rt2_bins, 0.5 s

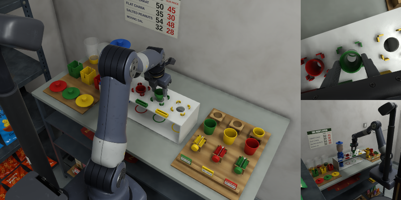R 538 107 186, 20 -1 -98, 0 -100 1, 49. Base. Camera -276 -411 1053, 59 41 -69, 58 -82 1

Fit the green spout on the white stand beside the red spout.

0 130 127 104 128 128 128 153 128 128 128
